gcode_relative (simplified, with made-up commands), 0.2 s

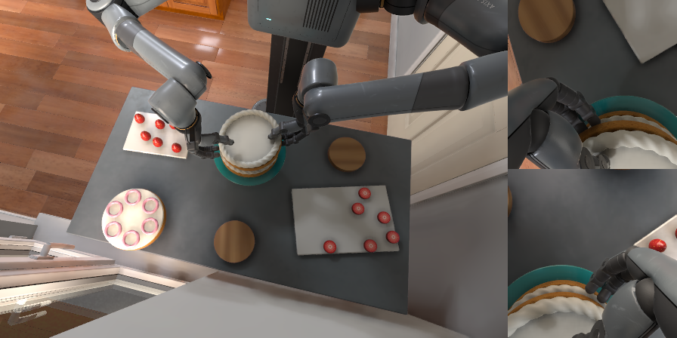R 456 -118 963, -32 67 -67, 28 -61 -74, 49, tips 17 14 124, 27 80 124, 6 80 124, -16 80 121. L 386 25 964, 32 -67 -67, 29 -60 74, 33, tips 17 -26 123, 26 -76 125, 6 -75 126, -15 -79 121. Base. Camera 710 49 1614, -31 -9 -95, -27 96 0

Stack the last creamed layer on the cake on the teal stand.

T1 G91 G1 X0.0 Y0.0 Z0.0 A0.0 B0.0 C0.0 S48.5
T2 G91 G1 X-2.2 Y4.1 Z-1.7 A0.0 B0.0 C0.0 S39.6
T2 M100 (thumb) 0.0 1.2 0.0
T2 M100 (index) 0.1 -1.4 0.0
T2 M100 (middle) 0.0 -1.5 -0.4
T2 M100 (ring) -0.2 1.1 0.0
